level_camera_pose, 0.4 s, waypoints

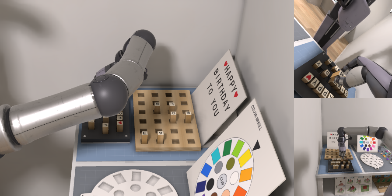R -81 835 1118, 0 100 0, -100 0 -3, 4, tips 13 27 105, 13 51 106, 6 37 56, -8 35 49. Base. Camera 927, 2 60 80, 100 -4 0
R480709529500600500400500497004t500500500i500500500m500500500r500500500 B500500500

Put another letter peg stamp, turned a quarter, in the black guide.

R479709530500600500400500495000t501509498i501492497m500500501
